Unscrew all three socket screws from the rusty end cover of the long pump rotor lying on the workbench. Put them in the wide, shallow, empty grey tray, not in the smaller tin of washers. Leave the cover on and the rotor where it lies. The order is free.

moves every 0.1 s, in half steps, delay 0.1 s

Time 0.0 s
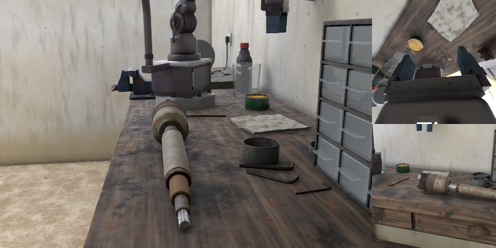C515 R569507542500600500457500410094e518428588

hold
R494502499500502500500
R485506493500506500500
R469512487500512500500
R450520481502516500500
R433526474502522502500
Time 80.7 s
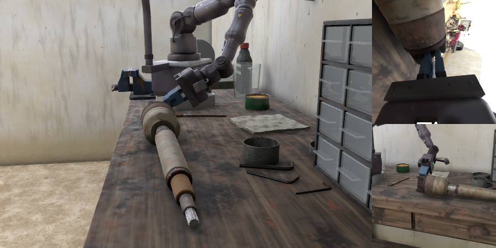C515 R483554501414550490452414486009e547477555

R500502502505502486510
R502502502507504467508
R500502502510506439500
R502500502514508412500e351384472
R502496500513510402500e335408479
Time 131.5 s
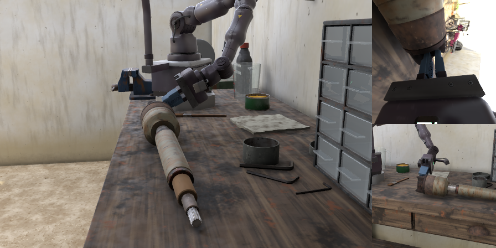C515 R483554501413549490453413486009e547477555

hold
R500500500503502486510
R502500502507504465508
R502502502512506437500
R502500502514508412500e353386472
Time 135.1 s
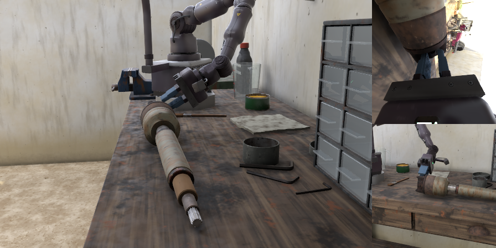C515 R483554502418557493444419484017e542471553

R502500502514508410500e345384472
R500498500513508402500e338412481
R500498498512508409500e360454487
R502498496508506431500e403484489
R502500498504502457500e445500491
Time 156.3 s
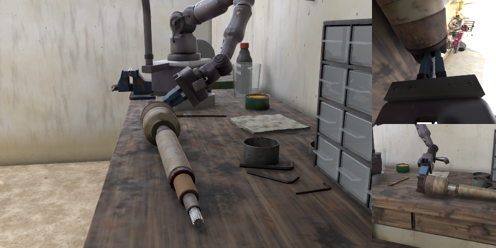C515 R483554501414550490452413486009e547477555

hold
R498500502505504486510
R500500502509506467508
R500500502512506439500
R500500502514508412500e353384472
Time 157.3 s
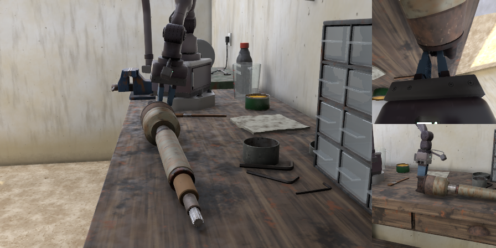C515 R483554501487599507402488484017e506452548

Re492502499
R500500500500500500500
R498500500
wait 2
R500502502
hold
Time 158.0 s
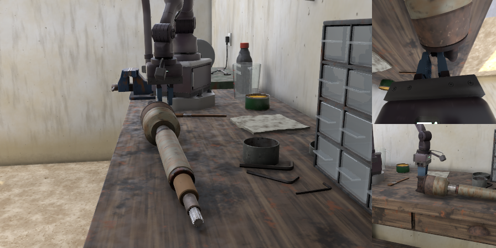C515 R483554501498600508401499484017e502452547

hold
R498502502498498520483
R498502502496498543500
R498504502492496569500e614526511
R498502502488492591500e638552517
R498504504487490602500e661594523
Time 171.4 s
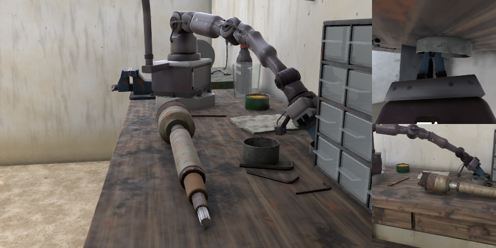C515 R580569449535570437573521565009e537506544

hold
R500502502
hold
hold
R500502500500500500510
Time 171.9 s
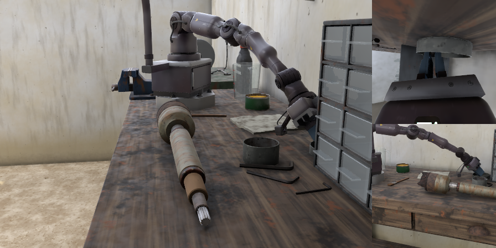C515 R580569449535569437573522564009e537506544

R500502500500500500507
hold
hold
hold
hold
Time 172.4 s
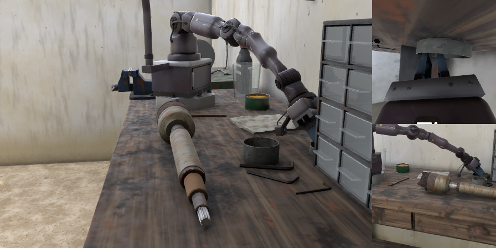C515 R580569449535570437573522565016e537507544

R500498500
R498490502
R497480508502500500500
R492466517508500503500
R486458525517500508500
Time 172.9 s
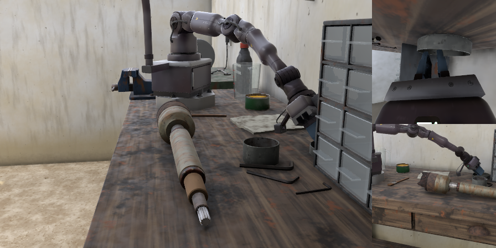C515 R579566451535570438573521565016e539498545

R486460523519500510500
R490470519515500509500
R493484511509500505500
R498494502
hold
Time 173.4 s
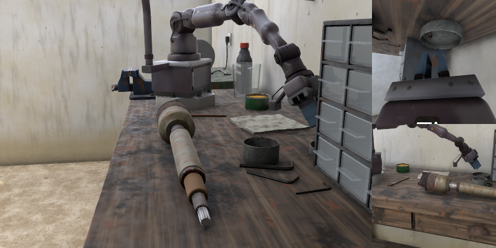C515 R576558456530580447572518567016e541490547

hold
hold
hold
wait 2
R493494507503494506540
R479488516507488511540
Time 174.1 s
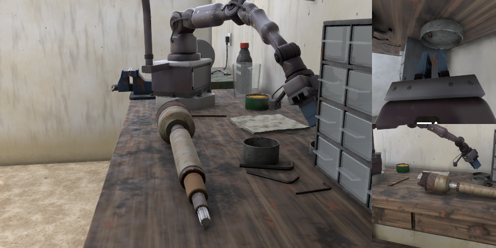C515 R576558455530580447572518567016e541490547

R462476528512478519540
R447468537515468527540
R434464546517458533500
R426466551517450535500
R424472551515444529500
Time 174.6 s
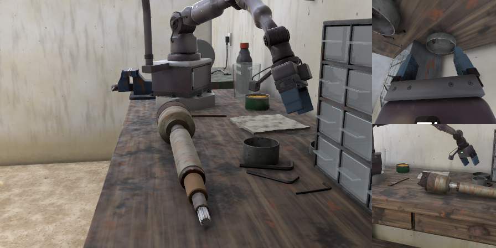C515 R565551464523590463548522585080e539477549

R424482551514440525500e474448506
R424488551512436521500e472456505
R426492551510434517500
R426494549510434517500
R426494549512434517500
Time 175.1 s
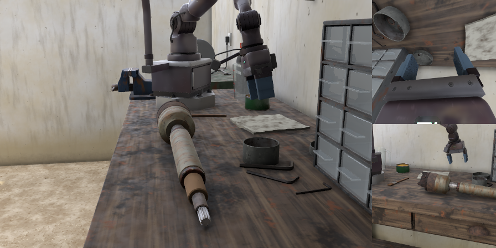C515 R544546478517597485489517598080e531462550

R426494549512434517500
R426494547510436517500
R426494547510436517500
R424494547510434517500
R424494547510434517500
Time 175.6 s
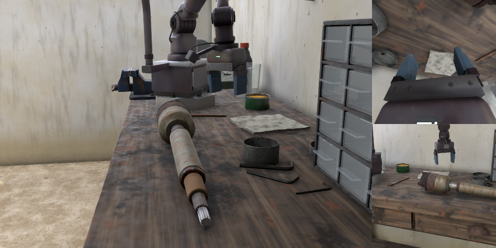C515 R522544492503600502427501569080e522452553

R426494547510436517500
R426492545512436517500
R428492545511436515500
R433494540509442513500
R443494533507452513500
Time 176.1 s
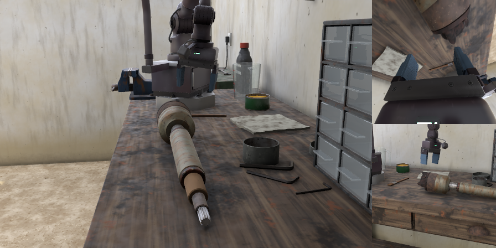C515 R501543505485599507402484513080e516444557

R460496524505466510500
R477498514503478506500
R489498507502490504500
hold
hold
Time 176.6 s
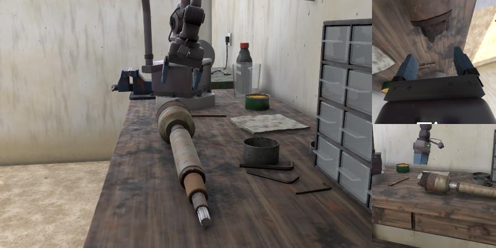C515 R493542509477597506403477489080e515442559

hold
hold
R496502496499500494460
R489504493501502486460
R481504490502502474463
R475504486502502462500e436504482
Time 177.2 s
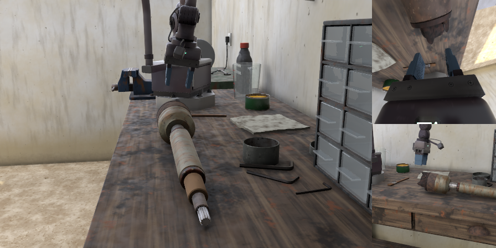C515 R491542508487599507401488490032e509442557

R468504483504504451500e433514474
R464506481505504447500e437528466
R464510483505504445500e450544456
R466514483505504445500e471564448
R474518484503504449500e487574445
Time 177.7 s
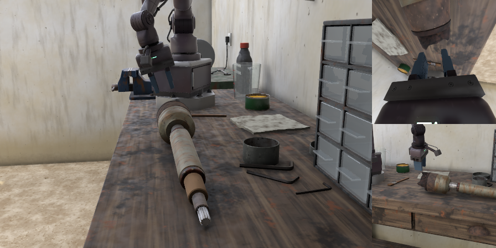C515 R482544504532594511406532494032e496448550

R481518488502502458500e494576452
R487514493501502470500e497560466
R496510496500502480500e498542480
R500506498
hold
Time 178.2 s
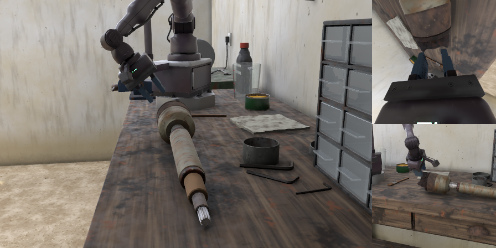C515 R478548501559580512420560497032e493465539

R500500500
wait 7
R506508499500500500486
R512516499e515516493
R516520499e527524489
R516522501502498502500e527524489
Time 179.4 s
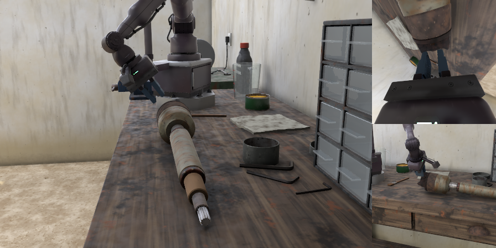C515 R480550501559580512420559497018e497469537

R514520501e523520492
R512516499500500500500e518516494
R508510499e514512497
R506506499e512510497
Re506506499
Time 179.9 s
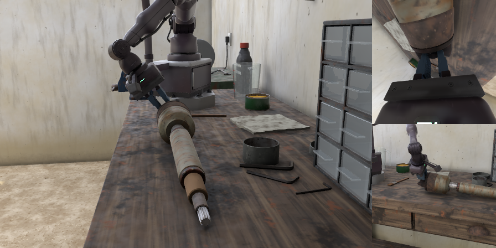C515 R483554501558580513419559497018e501473536

hold
hold
R500500500500500500482
hold
hold
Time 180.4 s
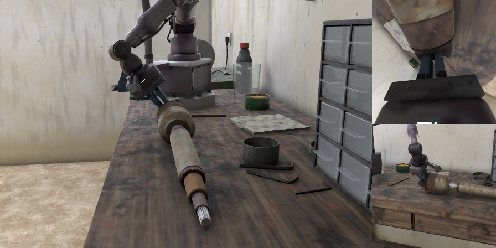C515 R483555501558580513419559497009e501473536

hold
R500498500500500502500
R502498500498500504500
R508498501499500510500
R512496501499500516500
R518496502498500522500
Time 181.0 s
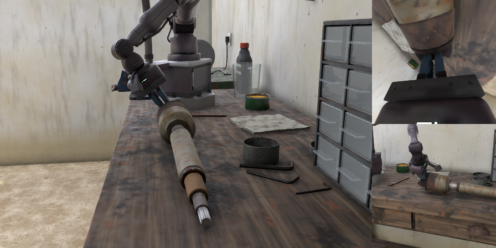C515 R485555501553584513416554496008e506471537

R522496502497500528500
R526496502497500532500
R530496501497500536500
R534496501498500540500e586496534
R536496501498500544500e592506540
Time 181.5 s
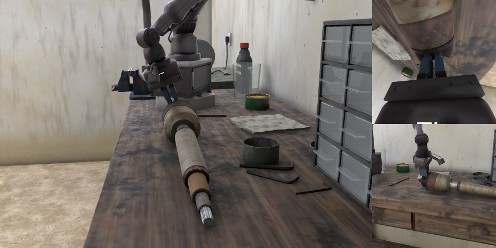C515 R491554502529595510405529495008e520467543

R538498500498500544500e588516544
R538500500498502544500
R538500498500502544500
R536502499500500542500
R534502497500500538500
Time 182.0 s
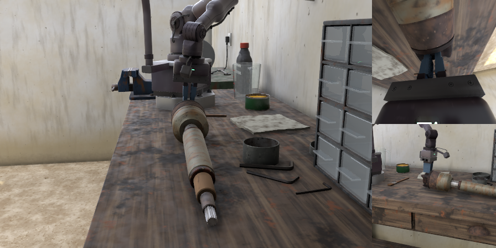C515 R501553503482598508402482495008e548474558

R530504497501500534500
R526504496501500528500
R522504496500502524500
R516502497500502518500
R512502495501500510500
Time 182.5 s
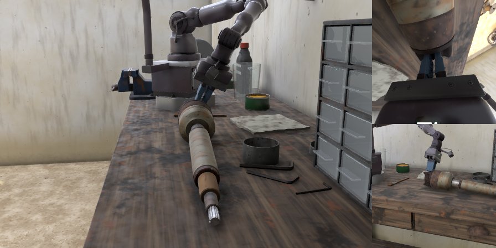C515 R508554503453588507411454496008e558485565

R506502495502500504500
hold
R502500496500500500500
hold
hold
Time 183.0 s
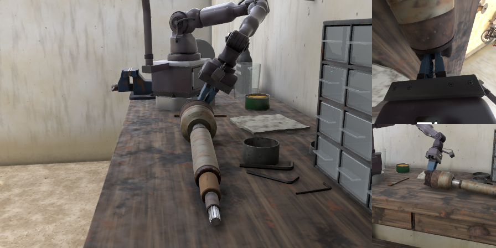C515 R509554503450586507413450496008e558486566

R500500498501500512500e507524505
R500500498502500522500e513542513
R498498500502498526500
R494498499500498524500
R494498499502500522500
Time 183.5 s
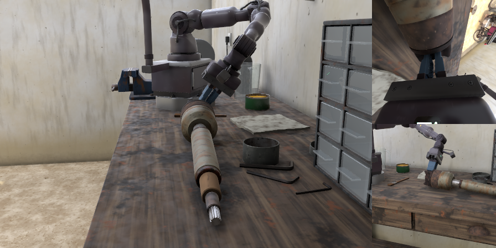C515 R510554503438579506421439495008e561494569

R496498498502500524500
R496498498502500524500
R496498498502500522500
R496498498502498522500
R494498499502498522500
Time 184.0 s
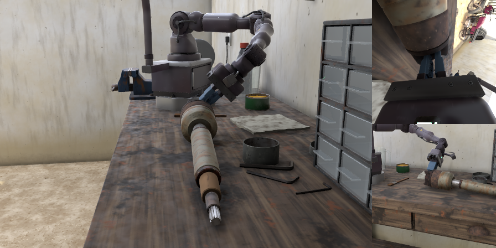C515 R510554503426567505433426494008e562501571

R492498499501500516500
hold
hold
R494494501501504494510
R496494500502504480509
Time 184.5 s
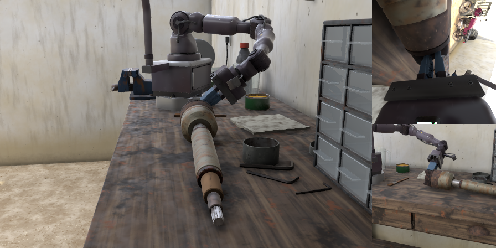C515 R510554503421562504438422493008e562503571

R500496500502506456500
R502500500500506434500e475406466
R500500500499508426500
R500500500499506430500
R502500500499504446500
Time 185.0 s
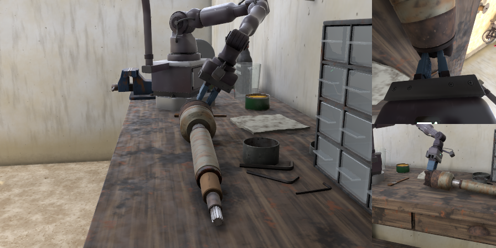C515 R510554503464593508407464497017e553478562

R502502500501504464500
R500502500500502482500
hold
hold
R500500500499498514483
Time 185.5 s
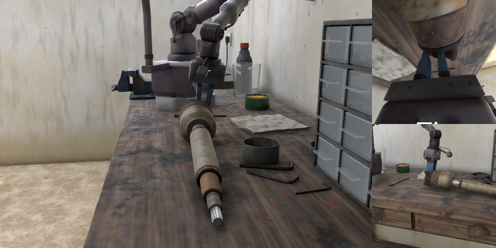C515 R510554503487599508401487499017e548472558

R498500500501498530500
R498500500502496546500e549562532
R496500500501496558500e554582537
R500502500500494562500e546592540
R498500500502494564500e534598537
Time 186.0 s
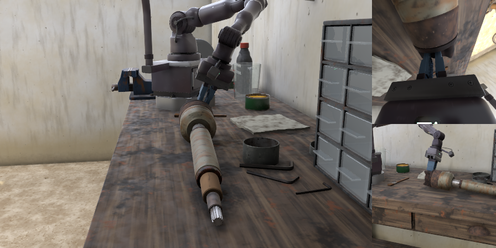C515 R509554503451587507413451496009e559489567

R498500500502494564500
R498500500502496560500
R500500500501498536500
hold
hold
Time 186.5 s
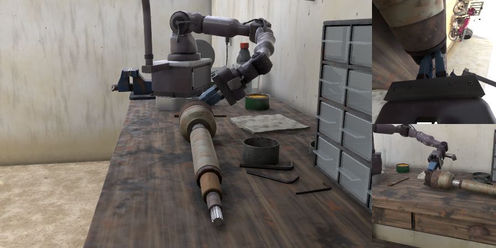C515 R509554503416555504445417494009e562507572

R500500500503502488510
R502500500501502472508
R502500500501504448500
R502498502501506428500e477390464
R502500502501508420500e458384456
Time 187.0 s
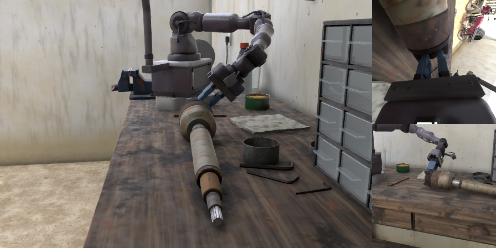C515 R510554503436577507423436494017e560490567

R502502500499508424500e441394451
R500500498499506442500e444424461
R500500500498502462500e459456474
R500502500500500480500
hold
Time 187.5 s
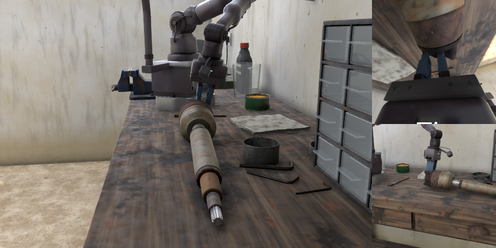C515 R510554503486599508401486499017e548472558

hold
hold
R498500500500500518483
R498500500500498538500
R500500500502494560500
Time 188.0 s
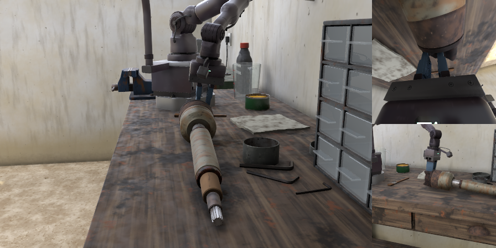C515 R510554503482598509402482499017e549474559

R498500500501492580500e563616550
R498500500500492590500e551640553
R500498500500492586500e526632542
R500498500499496554500
hold
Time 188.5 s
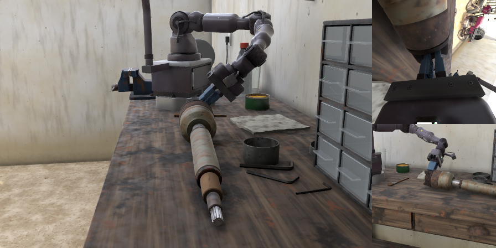C515 R509554503421561505439421493008e562504571

hold
hold
hold
hold
R502498500501500486510
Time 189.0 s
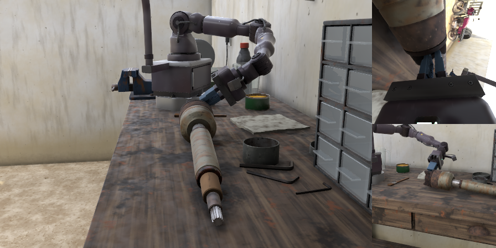C515 R509554503416555505445417493008e562507572

R502498500501502468509
R502498500500506440500
R502498500500508416500e466374459
R502500500499508408500e441370447
R500502500498508412500e420386443
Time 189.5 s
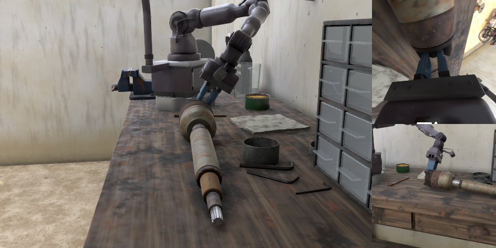C515 R510553503464593509407464497017e555480563

R500502500498506432500
R500500500500504456500
R500500500500502478500
hold
hold
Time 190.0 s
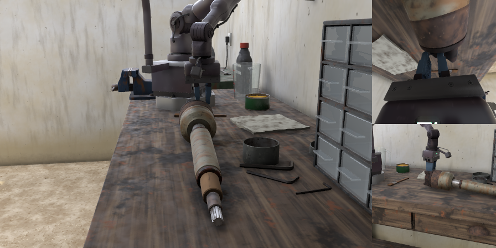C515 R510554503501600508400501500017e543468555

R500502500500498520483
R500502500502496544500
R498502502503494576500e583590552
R498502500501490600500e591638566
R498502500502490610500e568664564
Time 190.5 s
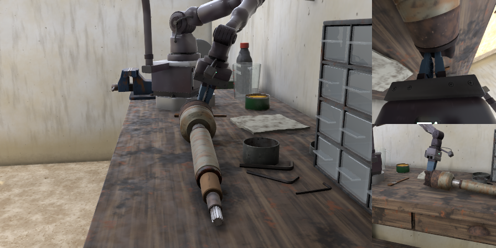C515 R509554503449586507414450496008e558487566

R498500500502490606500e531660547
R500500500502494566500e506600526
R500500500502498522500
hold
hold
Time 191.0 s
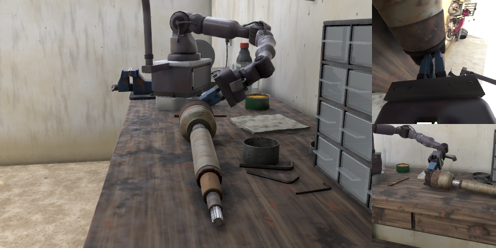C515 R509554503414550504449414493008e562509573

R500500500503502486510
R502498500501504466509
R502498500500506438500
R502500500502508411500e468366457
R500500502501508401500e440358443
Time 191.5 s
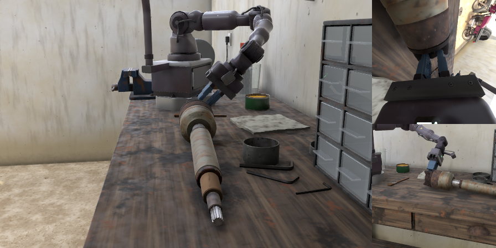C515 R510554503445583508416445495017e559489566

R500500500499508406500e418376441
R502500500497506428500
R502500500498504454500
R500500500500502478500
hold
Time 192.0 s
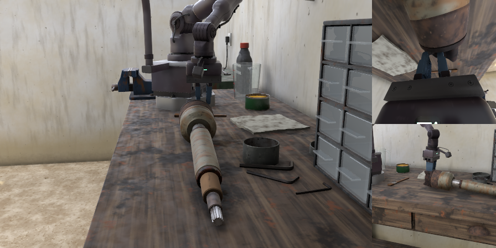C515 R510554503500600508400500500017e544469556

hold
hold
R500502500500498520483
R498502500502496544500
R498502500503494574500
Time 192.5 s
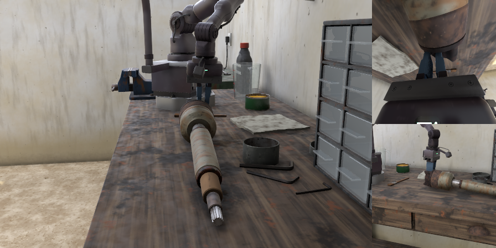C515 R510554503490599508400490499009e545469557

R496502500501492600500e590636564
R500502500502490612500e572670566
R500500500502490606500e533664549
R500500500500494566500
hold
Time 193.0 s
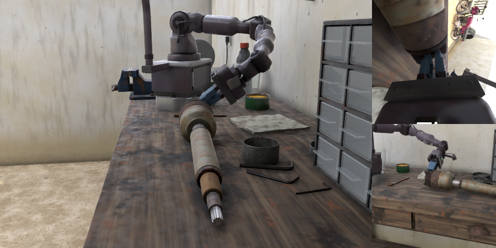C515 R510554503415553504447416494008e562504572

R498500500502500502500
hold
R500500500502500498510
R500500500503502486509
R502500500503504468500
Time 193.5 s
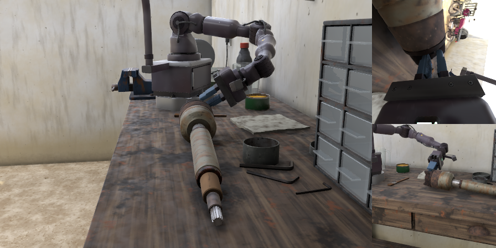C515 R510554503415552504448415493017e562508573

R502500500500506438500
R502498500500508412500e468366459
R500498500499508402500e441360445
R500500500497508406500e416376442
R502500500499506428500
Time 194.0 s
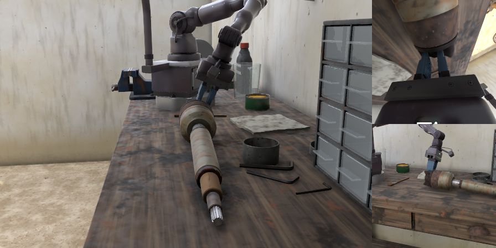C515 R510554503470595508404470498017e555481563

R502500500500502454500
R500502500500502478500
hold
R500500500500500500500
hold
R500500500500500504483
